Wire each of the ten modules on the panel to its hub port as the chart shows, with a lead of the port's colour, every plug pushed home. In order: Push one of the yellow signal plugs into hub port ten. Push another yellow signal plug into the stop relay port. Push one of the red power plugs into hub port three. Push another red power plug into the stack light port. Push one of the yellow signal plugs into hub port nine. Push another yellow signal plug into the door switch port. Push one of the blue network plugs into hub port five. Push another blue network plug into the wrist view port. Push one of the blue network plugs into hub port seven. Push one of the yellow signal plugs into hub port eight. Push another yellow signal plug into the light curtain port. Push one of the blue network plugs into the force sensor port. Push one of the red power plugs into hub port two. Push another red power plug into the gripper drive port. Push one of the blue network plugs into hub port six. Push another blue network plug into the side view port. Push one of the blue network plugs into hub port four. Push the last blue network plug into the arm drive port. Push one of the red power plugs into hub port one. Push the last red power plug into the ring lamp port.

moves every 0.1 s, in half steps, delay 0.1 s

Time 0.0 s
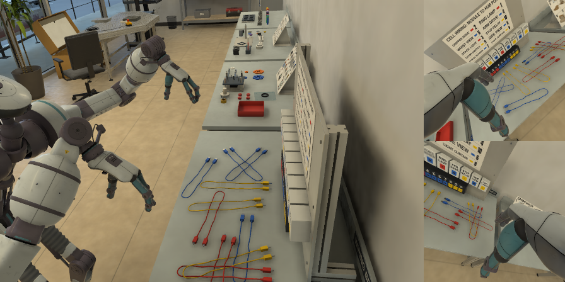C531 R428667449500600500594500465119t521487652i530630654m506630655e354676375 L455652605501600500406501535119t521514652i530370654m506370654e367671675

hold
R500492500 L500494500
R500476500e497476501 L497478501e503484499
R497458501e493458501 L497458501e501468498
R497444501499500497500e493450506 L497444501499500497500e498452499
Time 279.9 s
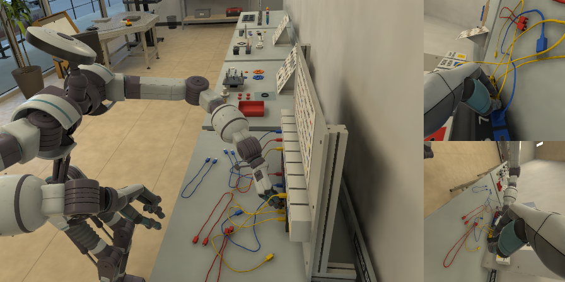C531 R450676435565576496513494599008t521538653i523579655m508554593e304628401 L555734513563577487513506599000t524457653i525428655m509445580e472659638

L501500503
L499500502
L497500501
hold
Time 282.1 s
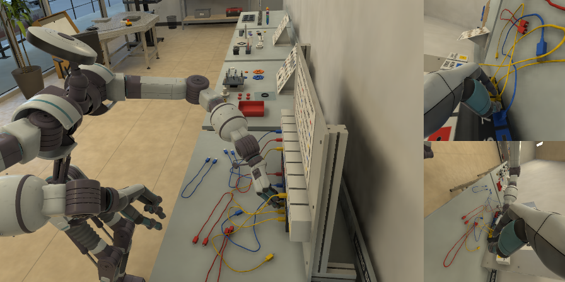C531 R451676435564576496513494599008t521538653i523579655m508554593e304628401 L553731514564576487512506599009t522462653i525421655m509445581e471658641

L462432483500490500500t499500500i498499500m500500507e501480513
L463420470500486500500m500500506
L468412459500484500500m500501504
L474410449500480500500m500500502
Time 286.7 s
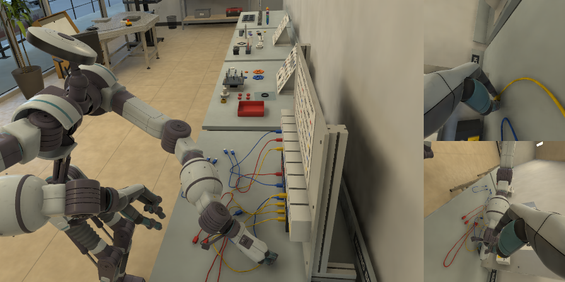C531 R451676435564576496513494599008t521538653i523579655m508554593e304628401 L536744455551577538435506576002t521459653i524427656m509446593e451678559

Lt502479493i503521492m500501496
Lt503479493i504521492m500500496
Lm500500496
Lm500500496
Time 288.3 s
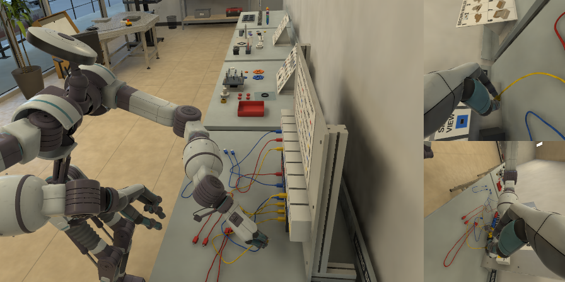C531 R451676435564576497512494599008t521538653i523579655m508554593e304628401 L530723455560576525455506589000t521458653i526429655m509445579e464668578

L504424500499554502500e530450561
L510428498499550502500
L519448497498542504500
L527466494498532504500t505479493m500500499
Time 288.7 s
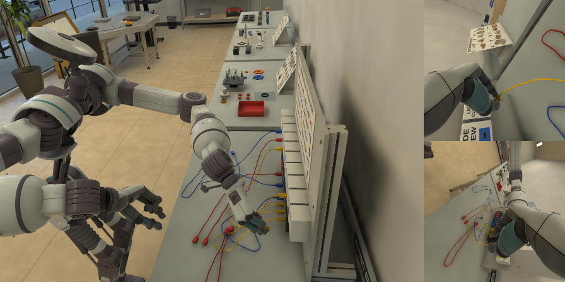C531 R451676435564576496512494599008t521538653i523579655m508554593e304628401 L531705453565576499496505600000t521458653i526429655m509445579e470658590

L535490496499520502500
L536504494
L528510495
L517508497
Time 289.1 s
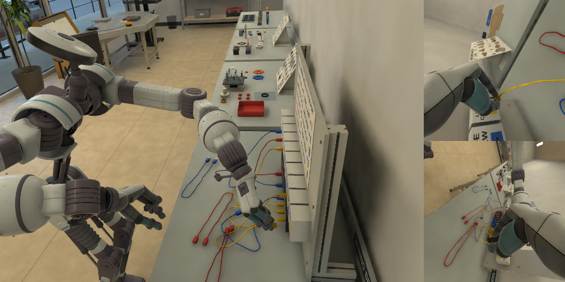C531 R451676435564576496513494599008t521538653i523579655m508554593e304628401 L537701452563576488512506599000t521458653i526429655m509445579e470654590

L507504499498502499500
hold
L500500500500500500500
hold
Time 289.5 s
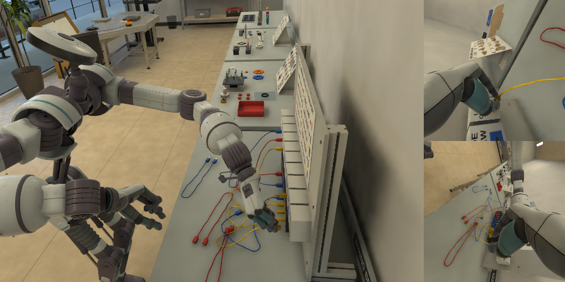C531 R451676435564576496513494599008t521538653i523579655m508554593e304628401 L540702452563576487513506599000t521458653i526429655m509445578e470655589

hold
L500500500
Lt506479493
hold
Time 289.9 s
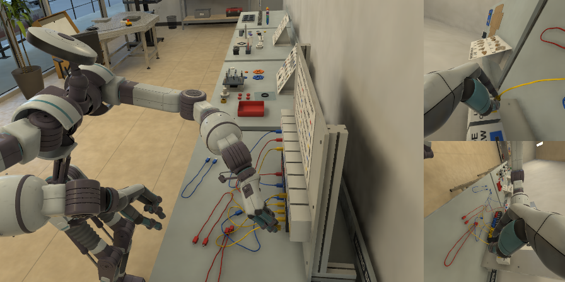C531 R451676435564576496513494599008t521538653i523579655m508554593e304628401 L540702451563576487513506599000t521458653i526429655m509445578e470655589

L500500500500498500500
L504496495499490502500e499488488
L510494491501484503500
L510494493502488501500
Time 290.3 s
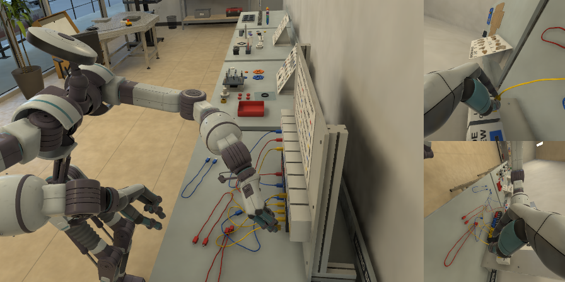C531 R451676435564576496513494599008t521538653i523579655m508554593e304628401 L540702451563577489509506599001t523458653i526429655m509445578e470654588

L507500499500494500500
L507500499
L509500500
L507498499
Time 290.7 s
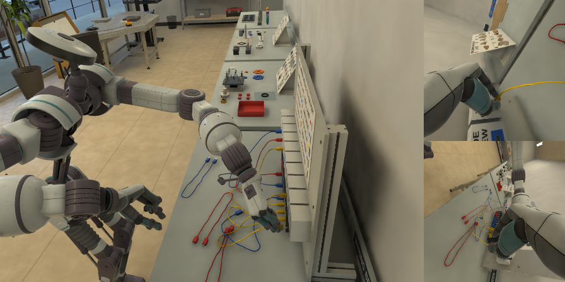C531 R451676435564576496513494599008t521538653i523579655m508554593e304628401 L542702451563577493504506600001t523458653i526429655m509445578e469653585

L507500499
L505500498
L504500500
L504500500
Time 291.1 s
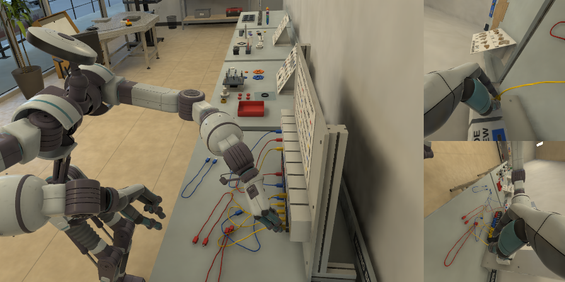C531 R451676435564576496513494599008t521538653i523579655m508554593e304628401 L543701450563577493504506600001t523458653i526429655m509445578e469653584

L504502500
L504502500
hold
hold
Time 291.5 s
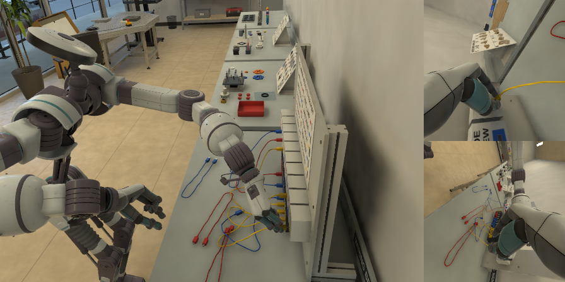C531 R451676435564576496513494599008t521538653i523579655m508554593e304628401 L544701450563577493504506600001t523458653i526429655m509445578e468654584

hold
L508502501
L513504499
L518504499
